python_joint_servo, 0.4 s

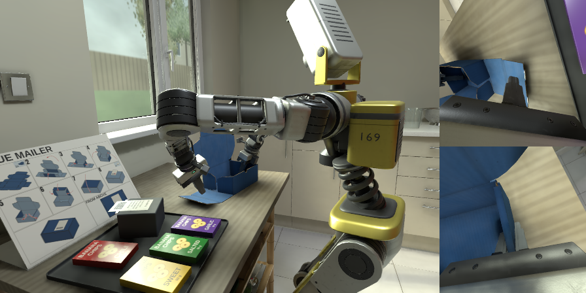R joints 92 42 -116 106 -121 57 75, 497 -176 26, 40 1 -91, 3 -100 0, 10. L joints 104 58 -124 105 -61 46 10, 426 186 70, 4 -51 -86, 34 82 -47, 0. Torso joints 382. Base. Camera -179 835 403, 61 -77 -20, -79 -62 -3
right.servo_j([1.604, 0.733, -2.019, 1.844, -2.105, 1.000, 1.308])
right.gripper.move(0.010)
left.servo_j([1.809, 1.004, -2.171, 1.841, -1.069, 0.795, 0.175])
left.gripper.move(0.000)
torso.move(0.382)
base.move(0.000, 0.000, 0.000)

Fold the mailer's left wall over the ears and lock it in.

right.servo_j([1.577, 0.734, -2.032, 1.845, -2.191, 0.980, 1.364])
right.gripper.move(0.009)
left.servo_j([1.655, 1.138, -2.145, 1.766, -0.900, 0.698, 0.149])
